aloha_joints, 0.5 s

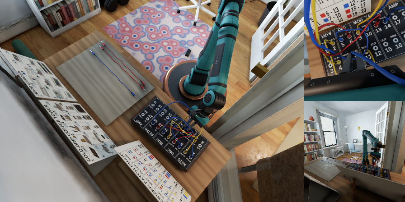R joints -25 -13 123 -29 46 -124, 586 156 132, 54 -13 -83, -26 -97 -1, 12. Base. Camera 1005 149 1113, -39 -23 -89, -60 79 6
[-0.428, -0.220, 2.149, -0.501, 0.798, -2.166, 0.11, 0.000, 0.000, 0.000]

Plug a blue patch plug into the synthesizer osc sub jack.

[-0.425, -0.217, 2.158, -0.503, 0.785, -2.162, 0.00, 0.000, 0.000, 0.000]
